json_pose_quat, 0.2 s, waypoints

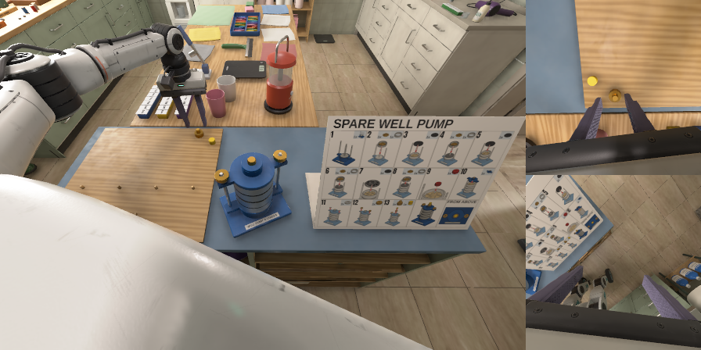R 361 -400 1201, 0 0 -100, -48 -88 0, 128. L 566 463 893, 0 -1 -100, -50 87 -1, 48. Base. Head 23 54. Camera 137 28 1364, 54 23 -81, 39 -92 0
{"right": {"position": [0.361, -0.400, 1.201], "rotation": [0.000, -0.969, 0.247, 0.001], "gripper": 0.128}, "left": {"position": [0.566, 0.463, 0.893], "rotation": [0.000, 0.257, -0.966, 0.003], "gripper": 0.048}, "base": [0.000, 0.000, 0.000], "head": [0.398, 0.950]}

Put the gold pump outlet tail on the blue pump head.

{"right": {"position": [0.361, -0.399, 1.201]}, "left": {"position": [0.568, 0.466, 0.872], "rotation": [0.000, 0.258, -0.966, 0.003]}, "head": [0.397, 0.948]}
